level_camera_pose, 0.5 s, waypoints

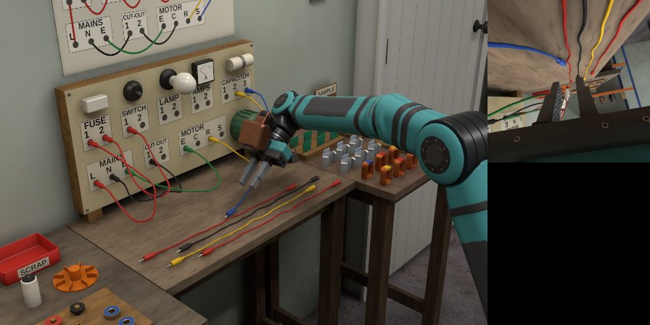R -6 653 1321, -52 60 -61, 76 0 -65, 22. Base. Camera 723, -1 41 91, 100 3 0
R498663580448560439576500435022 B500500500

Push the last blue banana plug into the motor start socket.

R497668567446563445575506434017
